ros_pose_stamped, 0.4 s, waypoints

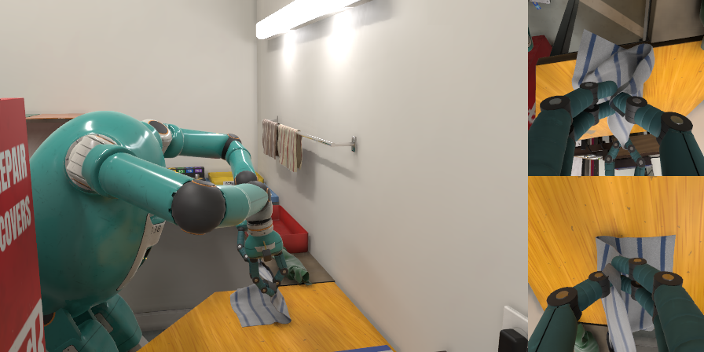R 445 -143 789, 16 9 -98, -97 -17 -18, 0, tips 0 -4 146, 12 4 147, -12 5 147. L 398 71 783, 13 -51 -85, 99 6 11, 0, tips 0 6 143, 12 -7 145, -12 -6 144. Base. Camera 450 -1302 1276, -2 98 -18, 100 2 0
right_pose: {position: {x: 0.4451, y: -0.1433, z: 0.7891}, orientation: {x: -0.765, y: 0.638, z: -0.034, w: 0.086}}
right_gripper: {position: 0.0000}
right_thumb: {thumb_x: 0.0000, thumb_y: -0.0041, thumb_z: 0.1457}
right_index: {index_x: 0.0115, index_y: 0.0037, index_z: 0.1473}
right_middle: {middle_x: -0.0115, middle_y: 0.0055, middle_z: 0.1469}
left_pose: {position: {x: 0.3985, y: 0.0713, z: 0.7830}, orientation: {x: 0.670, y: 0.691, z: -0.144, w: 0.232}}
left_gripper: {position: 0.0000}
left_thumb: {thumb_x: 0.0000, thumb_y: 0.0057, thumb_z: 0.1427}
left_index: {index_x: 0.0115, index_y: -0.0070, index_z: 0.1448}
left_middle: {middle_x: -0.0115, middle_y: -0.0059, middle_z: 0.1441}
base: {forward: 0.0000, left: 0.0000, turn_left: 0.000}

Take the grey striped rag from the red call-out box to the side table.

right_pose: {position: {x: 0.4302, y: -0.1467, z: 0.7799}, orientation: {x: -0.763, y: 0.634, z: -0.058, w: 0.115}}
right_gripper: {position: 0.0004}
right_thumb: {thumb_x: 0.0000, thumb_y: 0.0176, thumb_z: 0.1330}
right_index: {index_x: 0.0115, index_y: -0.0146, index_z: 0.1376}
right_middle: {middle_x: -0.0115, middle_y: -0.0108, middle_z: 0.1381}
left_pose: {position: {x: 0.3885, y: 0.0709, z: 0.7751}, orientation: {x: 0.663, y: 0.683, z: -0.142, w: 0.271}}
left_gripper: {position: 0.0006}
left_thumb: {thumb_x: 0.0000, thumb_y: -0.0086, thumb_z: 0.1348}
left_index: {index_x: 0.0115, index_y: 0.0039, index_z: 0.1392}
left_middle: {middle_x: -0.0115, middle_y: 0.0049, middle_z: 0.1392}
base: {forward: -0.0001, left: 0.0001, turn_left: 0.000}
